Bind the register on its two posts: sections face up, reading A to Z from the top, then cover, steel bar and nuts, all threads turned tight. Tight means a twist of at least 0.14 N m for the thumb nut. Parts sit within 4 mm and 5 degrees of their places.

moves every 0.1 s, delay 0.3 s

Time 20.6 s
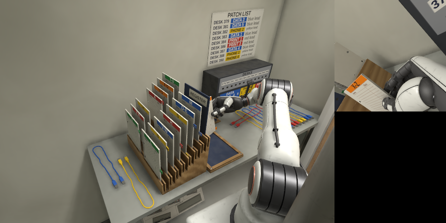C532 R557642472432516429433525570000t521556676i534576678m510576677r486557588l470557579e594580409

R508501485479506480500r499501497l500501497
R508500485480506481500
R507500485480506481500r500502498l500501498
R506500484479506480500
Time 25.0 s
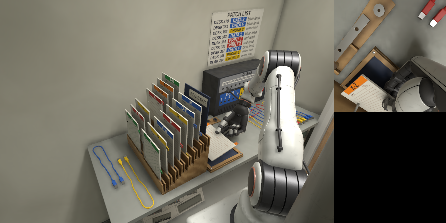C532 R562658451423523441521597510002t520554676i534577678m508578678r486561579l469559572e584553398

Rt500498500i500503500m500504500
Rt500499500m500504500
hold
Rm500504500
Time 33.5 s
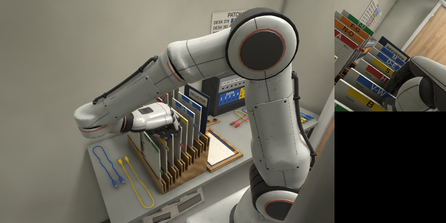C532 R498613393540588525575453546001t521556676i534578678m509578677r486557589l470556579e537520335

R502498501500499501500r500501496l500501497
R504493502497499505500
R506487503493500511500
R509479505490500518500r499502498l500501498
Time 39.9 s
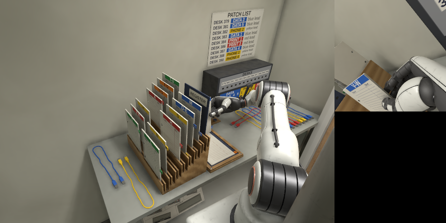C532 R554642474432517429430513570000t521556676i533577678m509577678r486557591l470556582e593583410

R514500488480506482500r500501496
R513501487479506481500r500501496l500501497
R511501486479506480500
R509502486479506480500t504527489r499501496l500501497
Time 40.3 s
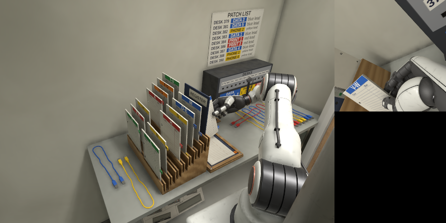C532 R559641471430515430439538569000t521557676i533577678m509577677r486557586l470557578e594575407

R508502486480506481500
R508502485479506481500r499501497l500501498
R508502484479506481500
R507502484479505481500r500502499l500501499
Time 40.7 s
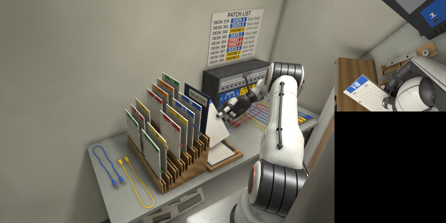C532 R564642466427515433463574556000t521557676i533577678m509577677r486558582l470558574e593564402

R506502484479505480500
R506502485479505481500
R505501487482504485500
R504501491487502489500
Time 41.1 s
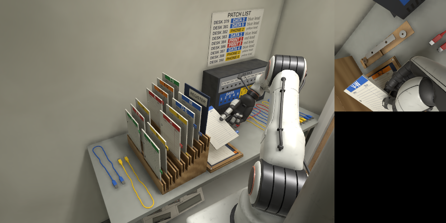C532 R567644460424516437493595532000t521557676i533577678m509577677r486560580l469559573e591558399

R501500495493500494500
hold
hold
hold
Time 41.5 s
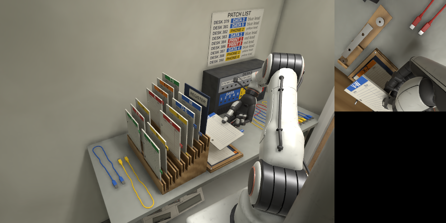C532 R570645455423518438516598509000t521556676i533577678m509577677r486560580l469559573e588556399

hold
hold
R498498497
hold
hold
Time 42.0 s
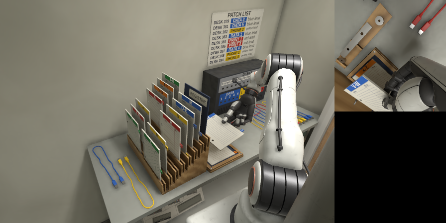C532 R570645455424518438516598508000t521556676i533577678m509577677r486560580l469559573e587556399

hold
R497493497497501502500
R494490495495502505500
R488497492495502507500
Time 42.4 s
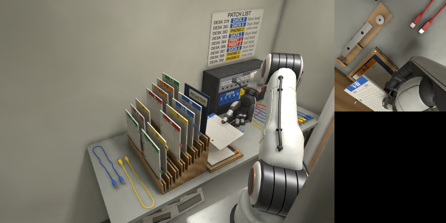C532 R569645455424518437516598508000t521556676i533577678m509577677r486560580l469559573e587556399

R484506491495501509500
R487511492496500507500
R493512495497500504500
R496510497
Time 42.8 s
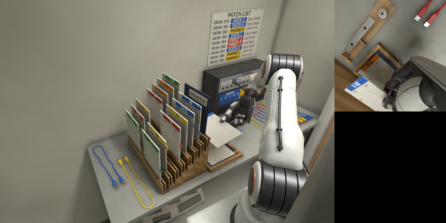C532 R566643453422508438509600502000t521556676i533576678m509577677r486560580l469559573e588556400

R498509498
R500507499
R500507499
R500506499
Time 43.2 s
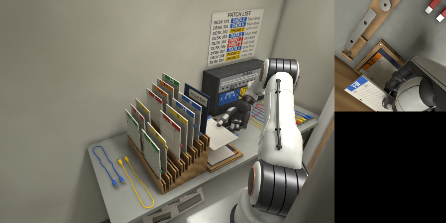C532 R563648451421501438504600498000t521556676i533576678m509577677r486560580l469559573e588561402

R501505499
hold
hold
hold
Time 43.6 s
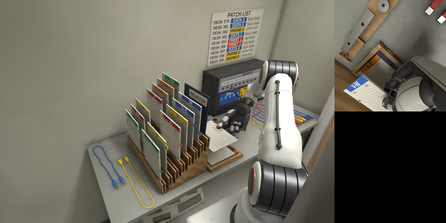C532 R563651451421501438504600498000t521556676i533576678m509577677r486560580l469559573e588563403

R498506498502500497500
R497512497504500493500
R497512497506500490500
R496509497507500487500t503520492i498489496m499491495r500501499
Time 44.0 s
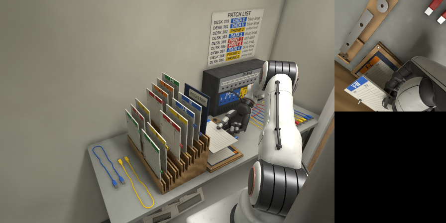C532 R563652451421502438504600498000t521556676i533576678m509577677r486560580l469559573e588563403

R497504497505500491500t501507498i499496499m500497499
Rt500499500i500501500m500501500r500499500
Rt500498500i500501500r500499500
R498499498500500499500t500498500i500502500m500502500
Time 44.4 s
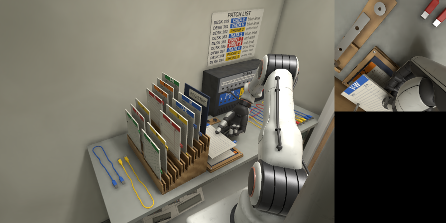C532 R562658451423519439519598507000t521557676i533577678m509578678r486561580l469559572e585557401

Rt500498500i500502500m500503500
Rt500497500i500504500m500505500
R499500498
Rm500504500
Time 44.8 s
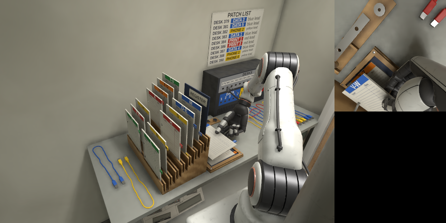C532 R562658451423521440521597508005t521553676i533580678m509579678r486560580l469559572e584555399

Ri500500499m500504500
Ri500499500
Rm500505500
hold
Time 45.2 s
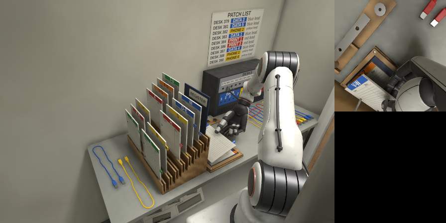C532 R562658451423522440521597508010t521551676i533582678m509581678r486560580l469559572e584554399

hold
R504504500502500497500
R508506502505500492500i499500499
R512506505506500490500m501504501
R516505507505500489500
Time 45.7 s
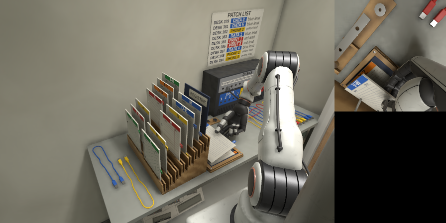C532 R562658451423522440522597508010t521551676i534582678m509582677r486560580l469559572e584554399

R520501509505500490500
R520495510504500493500i501499500
R512481507503500496500m500500501r500499502l500499502
R502466503503500496500t500499500i501500500m499497500r500496504l501498505
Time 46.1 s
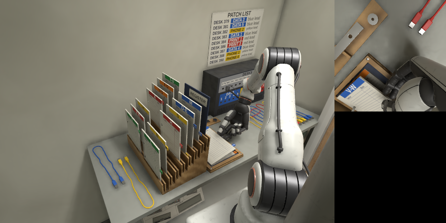C532 R567661453428538442535592516011t521551676i533582677m509583677r486560580l469559572e583550397

R488451499505500493500i500501501r500498508l502496506
R477441497508499489500m500498500l501498507
R468440496510499485500r500499505
R462440496511500483500r500500503l500500504
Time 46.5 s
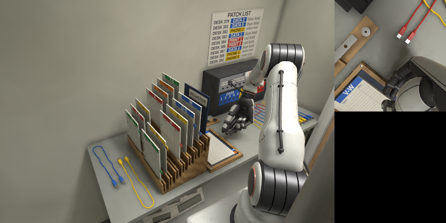C532 R573654457431547445543588521012t521551676i534582677m509585678r486558582l469558575e582546393

R459442495512500483500r500500503
R456441496513499482500r500500503l500500502
R454442495513499481500r500500503
R453443495514499481500
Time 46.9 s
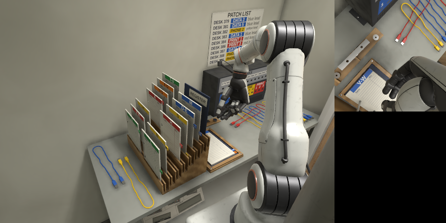C532 R561630456443568454560573533012t521550676i534583678m509583678r486556590l470556582e570528374

R454445495513500482500l501500501
R453445495513500481500
R453448495513499481500
R453451495513499482500
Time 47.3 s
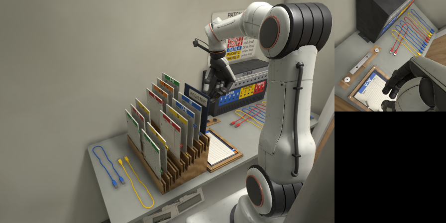C532 R543606455465589471577545546012t521550676i534583678m509583678r486556593l469556584e560519353

R454456496512500483500
R456464498511500485500
R463479500508500488500
R473493501504500492500
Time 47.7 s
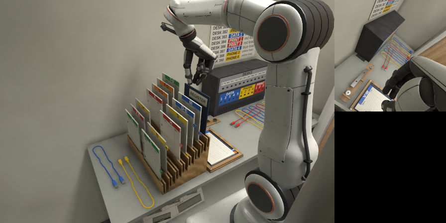C532 R524584454492599493585510552012t521550676i534583678m509583678r486556594l470556585e554518346

R487501502501500497500
hold
hold
R501500499
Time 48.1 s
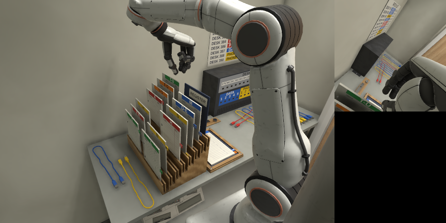C532 R509573454511599507585487551012t521550676i534583678m509583678r486556594l470556585e545520350

R501501499500500500500
R500510499
R500520498
R500524498
